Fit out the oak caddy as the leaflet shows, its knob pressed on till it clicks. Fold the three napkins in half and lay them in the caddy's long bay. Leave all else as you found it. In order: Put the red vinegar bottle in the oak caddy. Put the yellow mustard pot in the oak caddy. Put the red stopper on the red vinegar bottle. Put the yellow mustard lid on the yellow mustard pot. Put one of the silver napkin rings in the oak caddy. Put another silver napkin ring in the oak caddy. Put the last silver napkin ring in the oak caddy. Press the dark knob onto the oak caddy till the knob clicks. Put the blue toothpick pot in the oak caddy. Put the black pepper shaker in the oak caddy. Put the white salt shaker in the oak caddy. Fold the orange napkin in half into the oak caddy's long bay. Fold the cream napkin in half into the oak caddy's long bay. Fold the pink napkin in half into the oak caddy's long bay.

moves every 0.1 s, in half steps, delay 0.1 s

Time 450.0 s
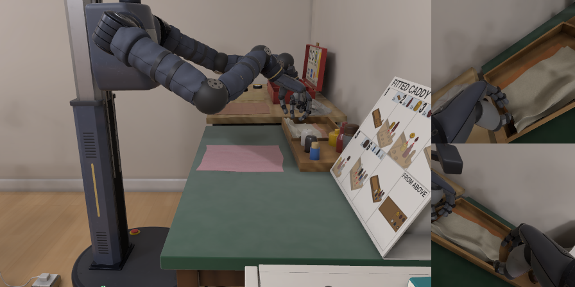C517 R563573573507599512600493495021t515522624i515572625m506543574r490540566l479539560e495547500 L577591626474596491404474505017t515469625i523437625m506437626r490460566l478461560e501542680

Li498513495
Li499513494
Li499512493
hold
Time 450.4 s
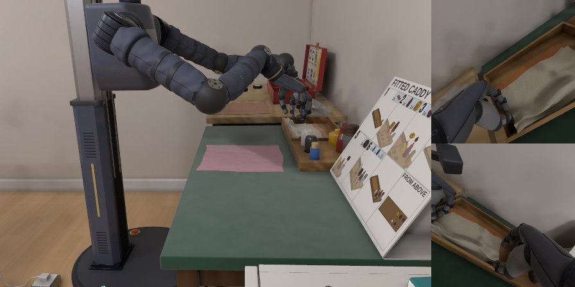C517 R563573573507599512600493495021t515522624i515572625m506543574r490540566l479539560e495547500 L577591626474596491404474505008t515469625i521456618m506437626r490460566l478461560e501542680

Li500505496
Li501504496
hold
Li500503496
Li500503496
Li500503496
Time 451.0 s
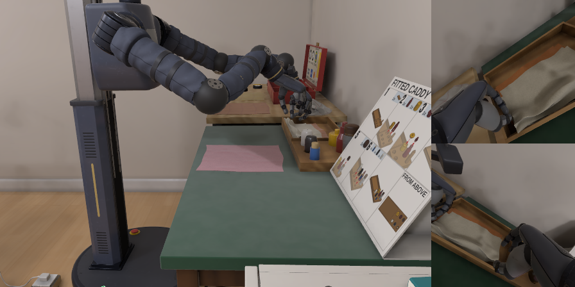C517 R563573573507599512600493495021t515522624i515572625m506543574r490540566l479539560e495547500 L577591626474596491404474505007t515471625i520462612m506437626r490460566l478461560e501542680

Li499503495
L502500499i499504495
L504500499i499504495
L509502498500500497500i500504495
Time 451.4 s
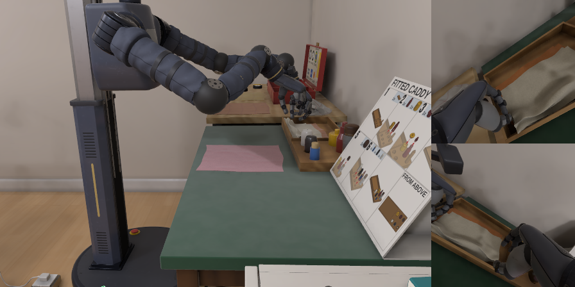C517 R563573573507599512600493495021t515522624i515572625m506543574r490540566l479539560e495547500 L577591626474596491404474505006t515471625i520464608m506437626r490460566l478461560e501542680

L513504498
L513506498499502496500i500503495
L513508498i500503495
L507512500500500497500i500503495
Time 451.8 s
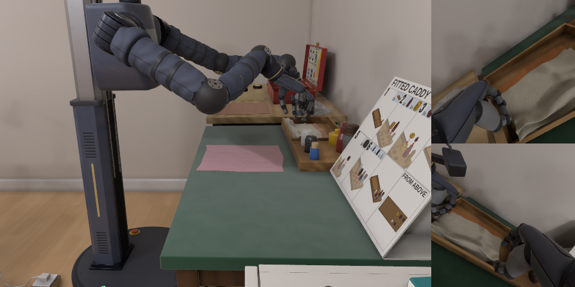C517 R563573573507599512600493495021t515522624i515572625m506543574r490540566l479539560e495547500 L580592626476597491403476505006t515472625i520465605m506437626r490460566l478461560e502542678

L503514500i500503494
L500512500
L500508500i499503494
Li499503494
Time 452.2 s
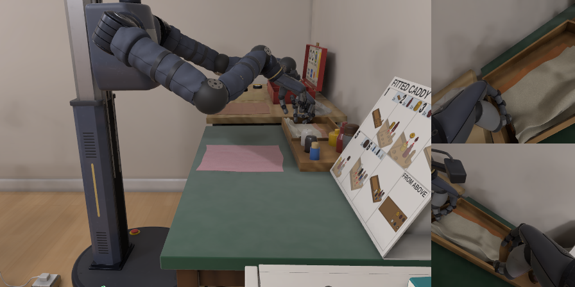C517 R563573573507599512600493495021t515522624i515572625m506543574r490540566l479539560e495547500 L581595626477597491403477505006t515472625i520466602m506437626r490460566l478461560e502543677

Li500503494
Li500503494
Li500503494
Li500503494
Li500503494
L500502500i500503494
L500504500i500503494
Li500503494
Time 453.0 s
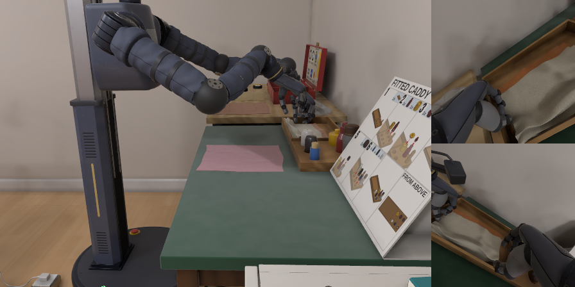C517 R563573573507599512600493495021t515522624i515572625m506543574r490540566l479539560e495547500 L581595626477597491403477505006t515472625i520467595m506437626r490460566l478461560e502543677

L500504500i500503494
Li499502494m500499500
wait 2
Li500502497
hold
L502502499
L504502499
L507502500
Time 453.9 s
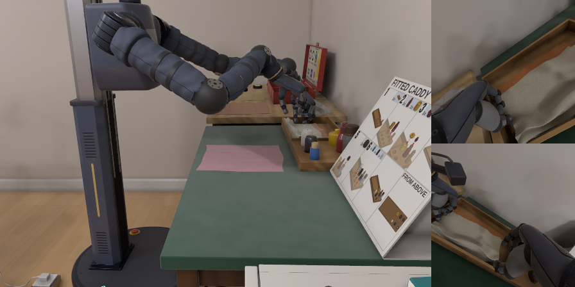C517 R563573573507599512600493495021t515522624i515572625m506543574r490540566l479539560e495547500 L581596626477597491403477505004t515472625i519467590m506438624r490460566l478461560e502543677

L509502498
L510500497
L512500499
L512500499
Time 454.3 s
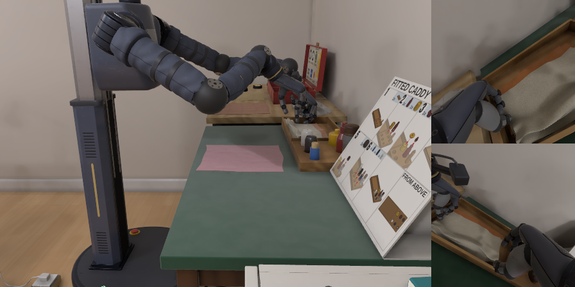C517 R563573573507599512600493495021t515522624i515572625m506543574r490540566l479539560e495547500 L583596625477597491403477505004t515472625i519467590m506439624r490460566l478461560e503543675

L510502497
L510502497
L510502500
L510500500
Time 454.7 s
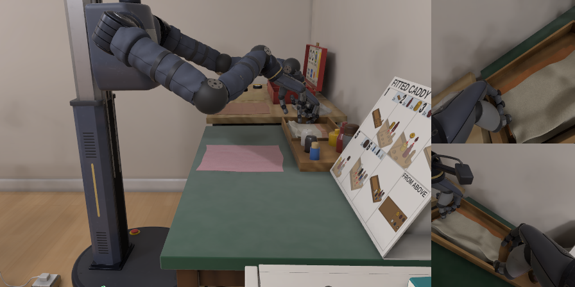C517 R563573573507599512600493495021t515522624i515572625m506543574r490540566l479539560e495547500 L585596625477597491403477505004t515472625i519467590m506439624r490460566l478461560e504543673

L510502497
L510502497
L509500498
L507502500
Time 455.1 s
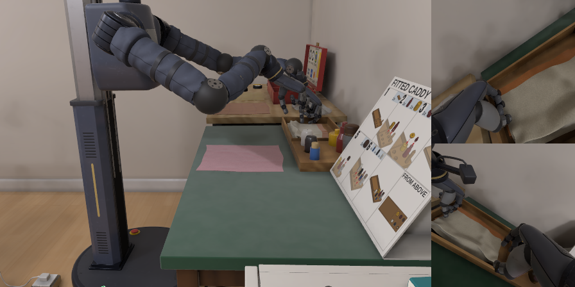C517 R563573573507599512600493495021t515522624i515572625m506543574r490540566l479539560e495547500 L587596625477597491403477505004t515472625i519467590m506439624r490460566l478461560e505542671

hold
hold
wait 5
L500498500
L500494500
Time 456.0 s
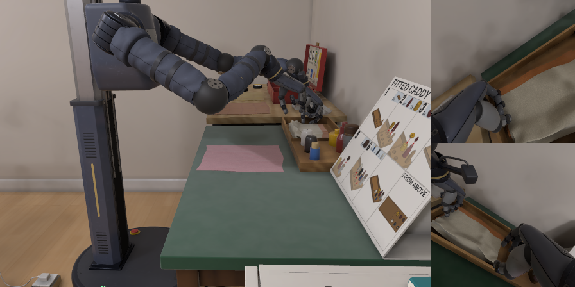C517 R563573573507599512600493495021t515522624i515572625m506543574r490540566l479539560e495547500 L588596624477597491403477505004t515472625i519467590m506439624r490460566l478461560e506542670

L500488500
L500482500
L498474497
L492468496499500498500
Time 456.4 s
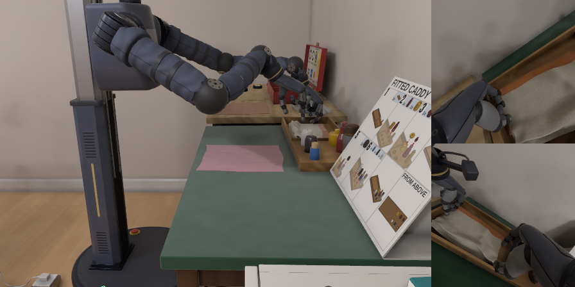C517 R563573573507599512600493495021t515522624i515572625m506543574r490540566l479539560e495547500 L588594625477597491403477505005t515472625i519467590m506437625r490460566l478461560e506541671

L482468493499500496500
L476472491498500491500
L470474490498500491500
L467474489498500491500
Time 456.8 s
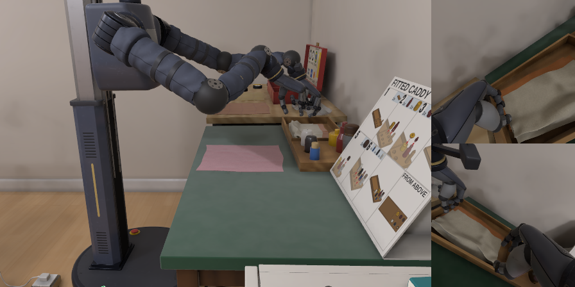C517 R563573573507599512600493495021t515522624i515572625m506543574r490540566l479539560e495547500 L585587623480598490402481505005t515472625i519467590m506437625r490460566l478461560e504541675

L467474489498500491500
L466476488498502491500
L468476487498502491500
L467476489500500493500
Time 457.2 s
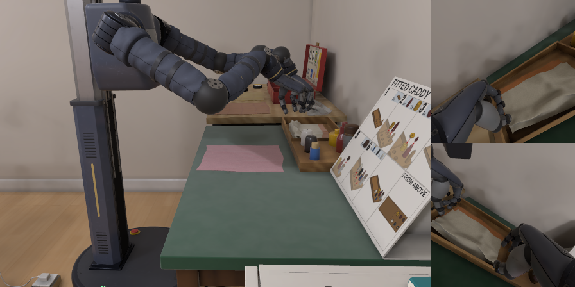C517 R563573573507599512600493495021t515522624i515572625m506543574r490540566l479539560e495547500 L578582621487599490401488506005t515472625i519467590m506437625r490460566l478461560e500542681

L467476489500500493500
L469476488498500491500
L470476490497500492500
L474480492498502494500
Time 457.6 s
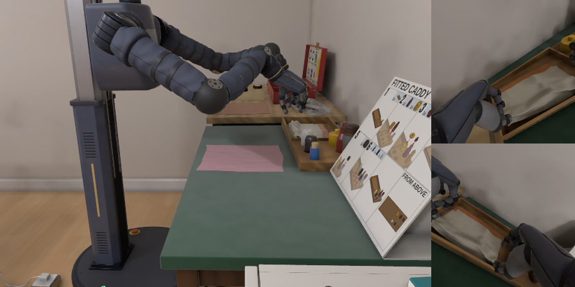C517 R563573573507599512600494495021t515522624i515572625m506543574r490540566l479539560e495547500 L572577618494599489400495506005t515472625i519467590m506437625r490460566l478461560e497542685

L480484493499502496500
L482488493499500496500
L488490497
L493494498500500497500e499494506
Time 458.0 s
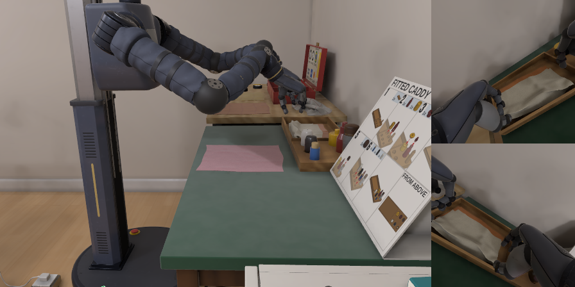C517 R563573573507599512600493495021t515522624i515572625m506543574r490540566l479539560e495547500 L567573616498599488400499506005t515472625i519467590m506437625r490460566l478461560e495542687

hold
hold
hold
hold
hold
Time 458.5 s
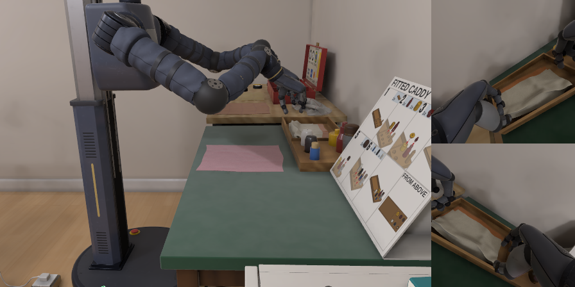C517 R563573573507599512600493495021t515522624i515572625m506543574r490540566l479539560e495547500 L566572616500599488400500506005t515472625i519467590m506437625r490460566l478461560e495541688

R498498497t500493500i500506500 L496500498t500507499i502477529m500491500
R492500493 L492500493t500512499i504461534m500485500
R486500485 L488500487i503464528m500487500
R482500479501500502500t500498500 L482500479t500507500i502477508
R476500471 L474500472i501488502
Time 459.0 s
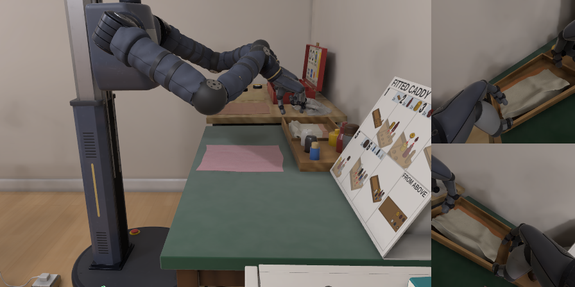C517 R562573571507599512600493495030t515516624i515578625m506543574r490540566l479539560e494547499 L565572615500599488400500506038t515482624i523434623m506424625r490460566l478461560e495542688

R469502465501502502500 L468502467
R461502457500502503500 L463502460500502500500
R456502451500502503500 L457502452
R452502446 L452502446
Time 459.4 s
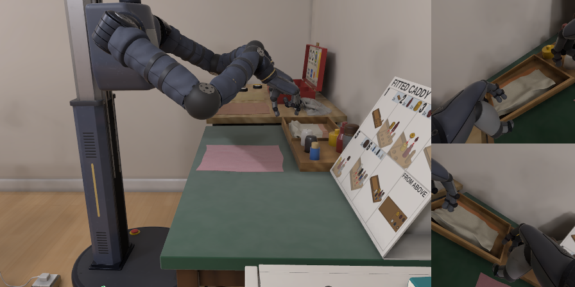C517 R555573564506599512600495494030t515515624i515578625m506543574r490540566l479539560e489548491 L558573608500599488400500507047t515484624i524423625m506422625r490460566l478461560e496544685

R449502441500502503500 L447502442
R446504440501502504500e452490439 L447502442500502500500e514514465
R446504440 L447504442e514512462
R446502440500500503500 L447502442
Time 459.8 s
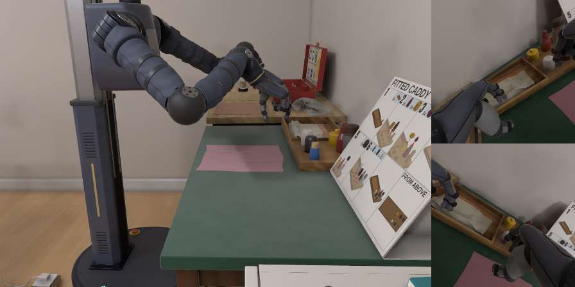C517 R544574551505599512600496493030t515515624i515578625m506543574r490540566l479539560e479548479 L548573596500599488400501508047t515484624i524422625m506422625r490460566l478461560e498547678

R446502440500502503500 L446502440500502500500
R446502440501502504500 L446502440
R446504440501502504500 L447504442
R448508439 L447508442
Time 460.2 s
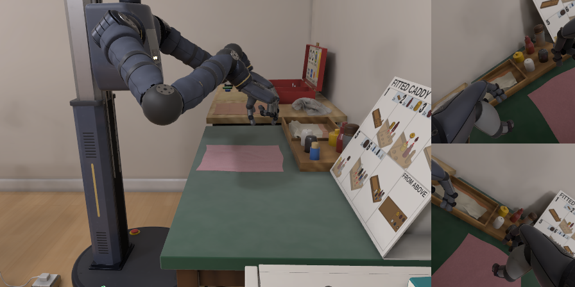C517 R533574538503599513600498492030t515515624i515578625m506543574r490540566l479539560e466544466 L536574583500599488400501509047t515484624i524422625m506422625r490460566l478461560e501551668

R449514441500502503500 L450514443500502500500
R452520446 L454522447
R460528453500500503500 L460528453e498516457
R466530461 L467528459
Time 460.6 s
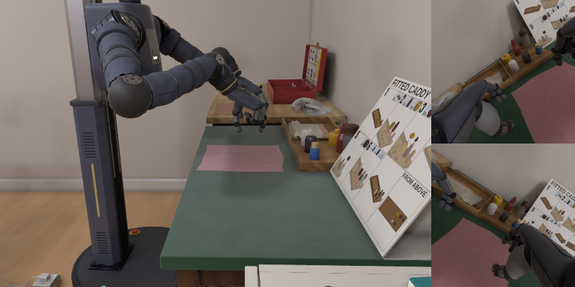C517 R522577526502599513600500490030t515515624i515578625m506543574r490540566l479539560e451537455 L526577571500599488400501509047t515484624i524422625m506422625r490460566l478461560e501556656

R473528467 L475526469
R478522474 L479522475
R483518480 L484518482
R489512486 L488512487
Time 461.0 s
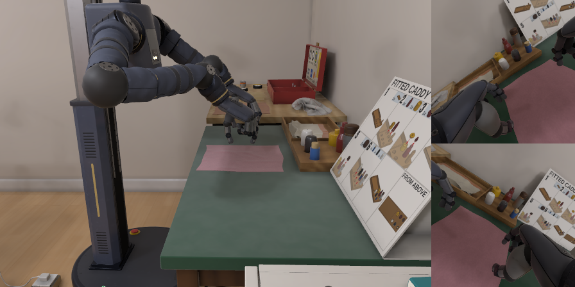C517 R516583518501599512600500491030t515515624i515578625m506543574r490540566l479539560e441530450 L520582563500599488400501509047t515484624i524422625m506422625r490460566l478461560e500559649

R494508492 L492508493
R498504497
hold
hold
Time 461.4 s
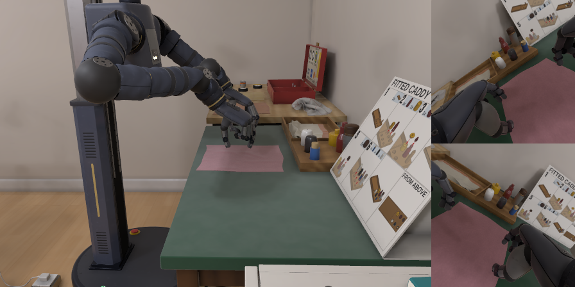C517 R514585516501599512600500491030t515515624i515578625m506543574r490540566l479539560e438528450 L518584561500599488400501510047t515484624i524422625m506422625r490460566l478461560e499560647

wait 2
R500502500 L500502500
R500504500 L500504500
R500510500 L500510497
R500514497 L500514497
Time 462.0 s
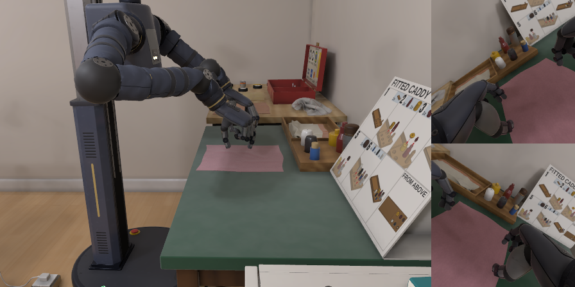C517 R514585516501599512600500491030t515515624i515578625m506543574r490540566l479539560e438528450 L518585561500599488400501510047t515484624i524422625m506422625r490460566l478461560e499560647

R500520497 L500520497
R502524499 L502524499
R502528499 L502528499
R502530496 L502530496
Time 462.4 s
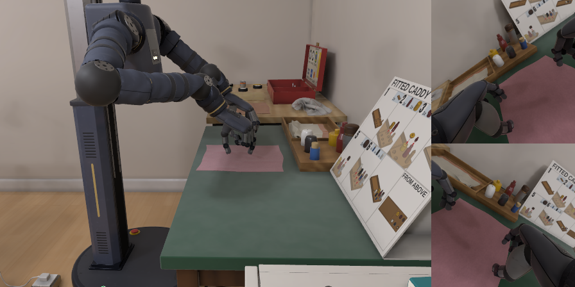C517 R514590516501599512600501491030t515515624i515578625m506543574r490540566l479539560e438530450 L518589561500599488400501510047t515484624i524422625m506422625r490460566l478461560e498562648

R502530496 L502530496
R502526496 L500526497e495504504
R502522499 L500522500e498500504
R502516499 L502516499
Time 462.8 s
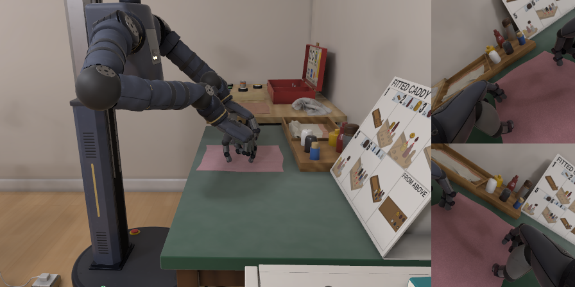C517 R515596515501599512600501491030t515515624i515578625m506543574r490540566l479539560e438532451 L519596560500599488400501510047t515484624i524422625m506422625r490460566l478461560e496563648

R502510499 L502510499
R500506500 L500506500
hold
hold
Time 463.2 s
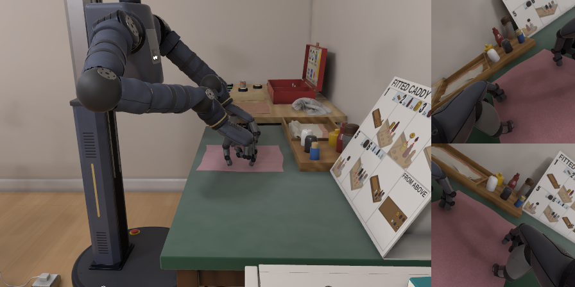C517 R515598515501599512600501491030t515515624i515578625m506543574r490540566l479539560e438533451 L519598560500599488400501510047t515484624i524422625m506422625r490460566l478461560e496564648

L500500500
hold
R500500500
R500504500 L500504500
R500508500 L500506500
R501510502 L500506500
R500510500 L500504500
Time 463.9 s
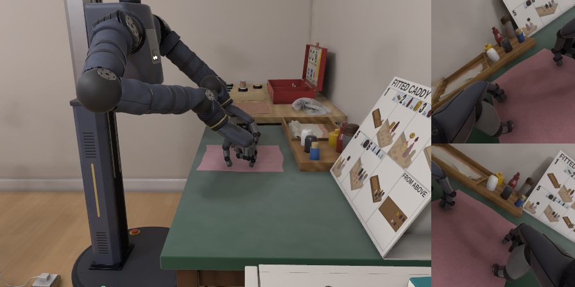C517 R515599515501599512600500491030t515515624i515578625m506543574r490540566l479539560e438534451 L519598560500599488400501510047t515484624i524422625m506422625r490460566l478461560e496564648

R498508501i500501500 L500506500
R498506501 L502508499
Ri500501500
R500506500
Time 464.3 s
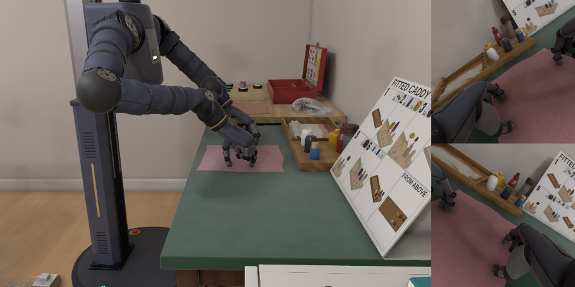C517 R515599515501599512600500491030t515515624i515578625m506543574r490540566l479539560e438534451 L519599560500599488400501510048t514485624i524422625m506423625r490460566l478461560e495564648

Lt501499500
hold
Ri500501501
Rt500501501 L500508500m500499501
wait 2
Lt501498500
hold
Rt500505500i500495500 Lt501495500i500504500m500503501
Ri500494500 Lm500504500
Rt500506499i500493499 L500506500i500504500m500505500
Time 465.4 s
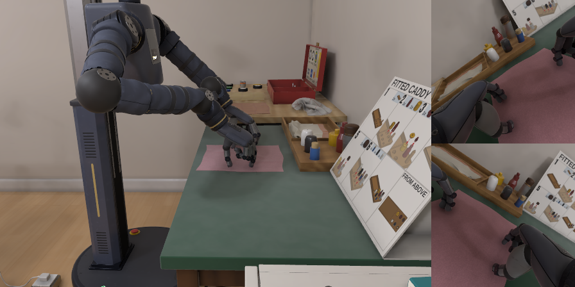C517 R515599515501599512600500491029t515516625i515577626m506543574r490540566l479539560e438534451 L519599560500599488400502510045t515483624i524424625m506423625r490460566l478461560e495564648

Rt500507499i500493499 Lt500495500i500504500m500505500
Rt500502499i500492499 L499508498i500504500
Li500504500m500505500
Rt501505499i501496499 Lt501495500m500505500
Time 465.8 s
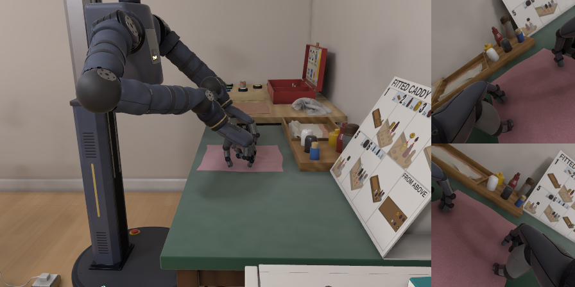C517 R515599515501599512600500491026t515517624i515573625m506543574r490540566l479539560e438534451 L519599559500599488400501510039t514482624i524429625m506426625r490460566l478461560e495564648

R500508500t501514498i502488498m500500497r500500497l500501498
Rt502522496i503481495l500500497 Lt501498500i500499500m500501500
Rt502523495i502482495m500500497r500500497 L501508502t501490498i500503499m500503499r500500499l501500499
Rt502520495i502487496m500500497r500500497l501500498 Lt502482497i499507499m500507498r500500497l501500497
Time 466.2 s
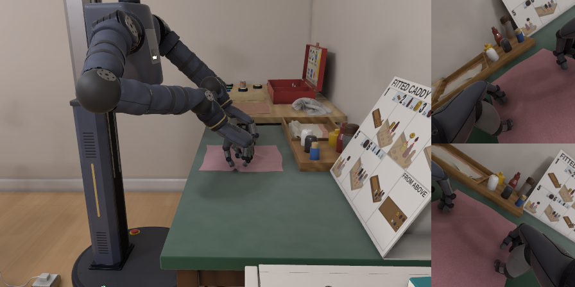C517 R515599515501599512600501491006t516530622i517558622m506543572r490540564l479539557e438534451 L518599559500599488400501510037t514481625i524431625m506429625r490460566l478461560e495564648

Rt499491503i498513504m500500502r500500502l500500502 Lt503476494i499510498m500510497
Rt498486504i497517505m500500502r500500502l500500502 L500500500t502481495i499508498r500500497l501500497
Rt498483504i497516504 Lt501488496i499507498m499508498r500500497l501500497
Rt499485503i498512503m500500502r500500502l500500502 Lt500495499i500505499m499505499r500500497
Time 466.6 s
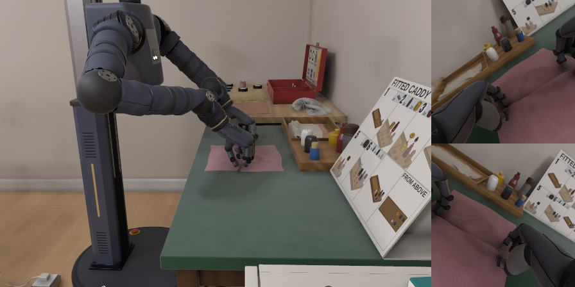C517 R515599515501599512600500491006t515531623i516562624m506543572r490540565l479539558e438534452 L519599560500599488400501510004t517458619i522441623m506438622r490460563l479461557e495564648

R499504498t499488502i498510502r500500501l500500501 Lt500497500i500504500m500505500r500500497l500500498
Rt499490502i498509502 Lt500497500i500504500m500504500r500500497l500500498
Ri498509501 Lt498518505i501488503m501489504r500500505l500500503
Rt499491501 Li501488503l500500504
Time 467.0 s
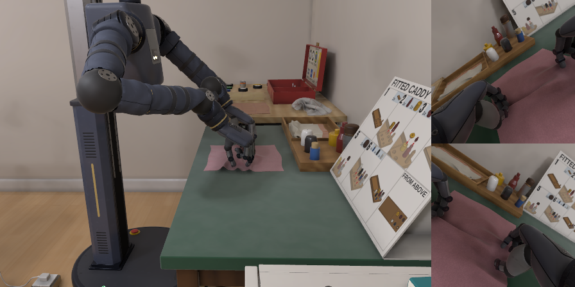C517 R515599515501599513600500491014t515526624i515566625m506543574r490540566l478539559e438534452 L519599560500599488400501510000t517455619i523444623m506444622r490460559l479461554e495564648

Lt499517504i501489502
Ri499509501 Ll500500502
Lm500497501l500500502
Rt499490501 Lm500497501r500500501
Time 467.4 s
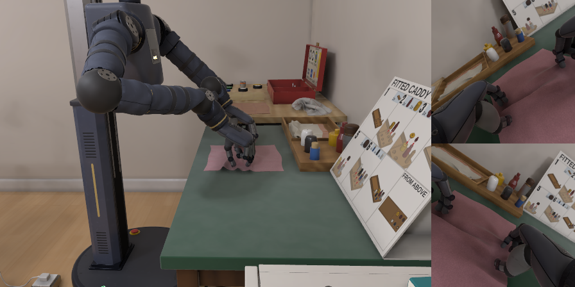C517 R515599515501599512600500491014t515526624i515567625m506543574r490540566l478539559e438534452 L519599560500599488400501510027t515474624i524432625m507433625r490460565l479461558e495564648

Lm500497501
Ri499510501 Lm500496501
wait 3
Rt499489501
Ri498510501 Lt500495500i500505500m500504500
L500504500
Ri498510501 L500506500t500495500i500505500m500505500
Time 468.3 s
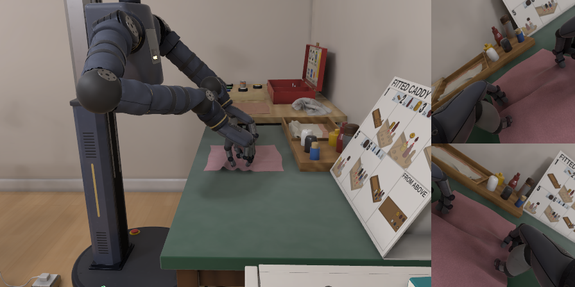C517 R515599515501599512600500491016t515524625i515568625m506543574r490540566l478539559e438534452 L519599560500599488400501510027t515474624i524433625m506432625r490460566l479461560e495564648

Rt499493501 Lt500496500i500506500m500505500
Rt500494501i499510501 L499506498t500496500i500505500
Rt500495501 Lt500496500i500506500m500505500
Lt500496500i500506500m500505500
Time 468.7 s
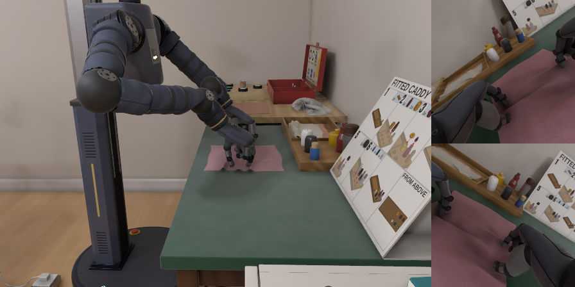C517 R515599515501599513600500491019t515522625i515569625m506543574r490540566l478539559e438534451 L519599559500599488400502509015t515468624i524440626m507436625r490460566l479461560e495564648

Rt500496501 Lt500495500i500506500m500505500
Rt499496500 L500508500t500494500i500506500m500505500
Rt499497500 Lt500494499i500506499m500505500
Ri498508501 Lt500498499i500507498m500505500
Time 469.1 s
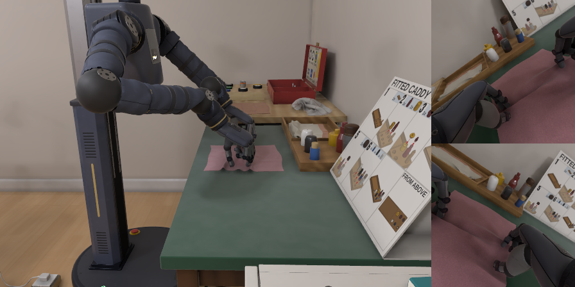C517 R515599515501599512600501491018t515523625i515570626m506543574r490540566l478539559e438534451 L519599559500599488400501510006t515466625i524447626m507442625r490460566l479461560e495564648

Rt499497500 L503506500m500505500
Rt500498500i499507501 Lm500505500
Lm500505500
Rt500499500 Li499501500m499505500
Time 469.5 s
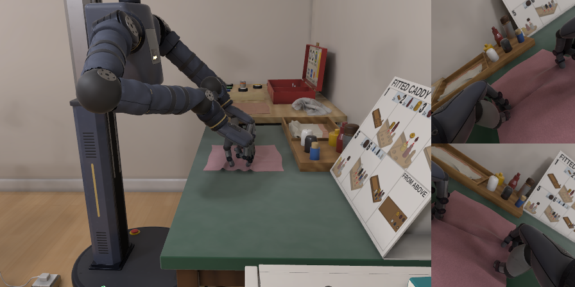C517 R515599515501599513600500491018t515523625i515569626m506543574r490540566l478539559e438534451 L519599559500599488400501510001t515465625i525452625m507446625r490460566l479461560e495564648

Lm499506500
Rt499500500 L497508500t500495499i499500500m499502499
L498510501t501487496i498504498m499506496r500499498l500499498
Rt500501500 Lt502479493i497508497m499509495r500500497l501500497
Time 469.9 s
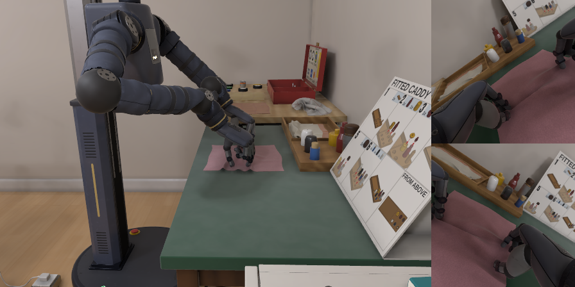C517 R515599515501599513600500491018t515523625i515569626m506543574r490540566l478539559e438534451 L519599559501599488400502510000t515465625i524452625m506449626r490460566l479461560e496564648

L498508501t502478492i497508496m499510495l501500497
Rt500501500i499507500 Lr500500497l501499497
Rt500501500 Li497509496r500500497l501500497
L501508502r500500497l500500498
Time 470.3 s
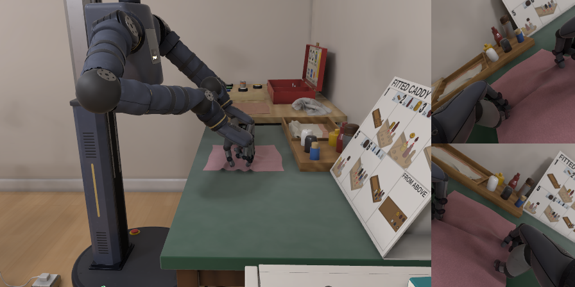C517 R515599515501599513600500491017t515524624i515569625m506543574r490540566l478539559e438534451 L519599559500599487400501510000t515462624i523452625m505452624r490460563l479461556e495564648

Rt500501500i499505501 Lr500500497l500500498
Lr500500497l500500498
Rt500502500i499504501 L500510503l500499498
Lr499499498l500499498
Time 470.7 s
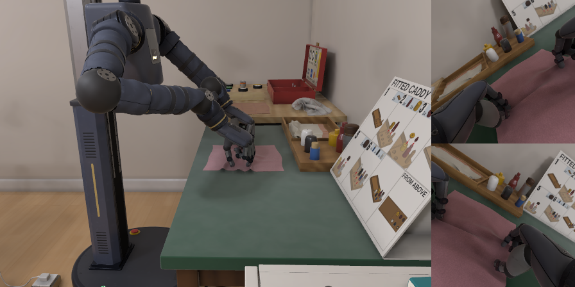C517 R515599515501599513600500491017t515525624i515570625m506543574r490540566l478539559e438534451 L519599559500599487400501510000t515462624i524452625m505452624r491460559l479460553e495564648

Ri499504501
Ll500499499
Ri499503501 Lr500499499
L500508503l500499499
Lr500499499
Lr500498499
Rt500499500 L501510502
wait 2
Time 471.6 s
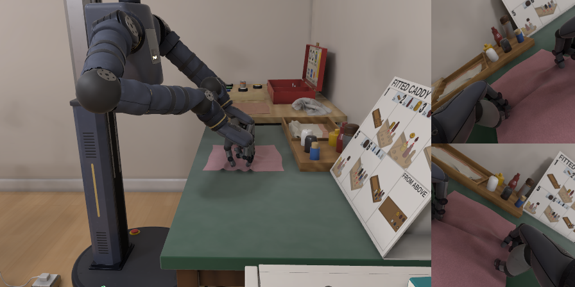C517 R515599515501599512600500491015t515526624i515569626m506543574r490540566l478539559e438534451 L519599559500599487400501510000t515462624i524452625m505452624r490457556l478458551e495564648

Ri499503500 L500508503
R502506499 L500506503
R502502499500500503500 L501502502
R500498497i500503500 L501496502
R500494497 L501492502
